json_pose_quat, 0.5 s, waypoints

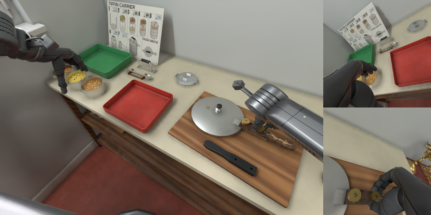R 514 -445 870, 0 0 -100, 64 -77 0, 17, tips 16 29 124, 24 59 126, 6 62 125, -10 40 59, -21 39 54. L 466 193 1052, 0 0 -100, -100 0 0, 96, tips 15 12 123, 21 -106 124, 4 -106 125, -13 -107 122, -28 -104 102. Base. Camera 118 -206 1368, 64 20 -75, 22 -97 -7
{"right": {"position": [0.514, -0.445, 0.870], "rotation": [0.001, -0.941, -0.339, 0.001], "gripper": 0.017, "thumb": [0.016, 0.029, 0.124], "index": [0.024, 0.059, 0.126], "middle": [0.006, 0.062, 0.125], "ring": [-0.010, 0.040, 0.059], "little": [-0.021, 0.039, 0.054]}, "left": {"position": [0.466, 0.193, 1.052], "rotation": [0.000, 0.707, -0.707, -0.001], "gripper": 0.096, "thumb": [0.015, 0.012, 0.123], "index": [0.021, -0.106, 0.124], "middle": [0.004, -0.106, 0.125], "ring": [-0.013, -0.107, 0.122], "little": [-0.028, -0.104, 0.102]}, "base": [0.000, 0.000, 0.000]}

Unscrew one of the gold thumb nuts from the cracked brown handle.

{"right": {"position": [0.513, -0.447, 0.871], "rotation": [-0.001, -0.681, -0.733, -0.002], "gripper": 0.002, "thumb": [0.016, 0.049, 0.117], "index": [0.022, 0.048, 0.122], "middle": [0.006, 0.052, 0.121], "ring": [-0.010, 0.041, 0.057], "little": [-0.021, 0.040, 0.052]}, "left": {"position": [0.466, 0.193, 1.051], "rotation": [0.000, 0.707, -0.707, -0.002]}}
